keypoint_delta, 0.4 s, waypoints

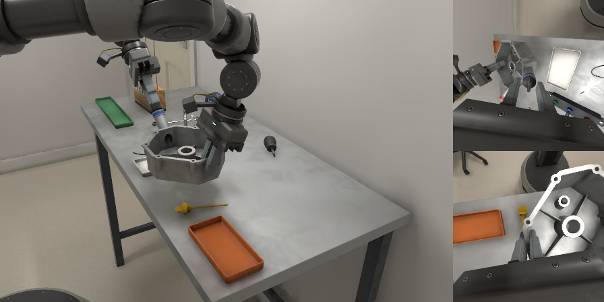R -40 400 707, -34 94 -5, -54 -15 83, 7. L -177 318 892, 38 76 -53, -24 64 73, 32. Camera 499, 0 45 89, 100 -1 0

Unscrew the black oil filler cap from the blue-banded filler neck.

R501498498493498510501499499 L499501501510497504490502496
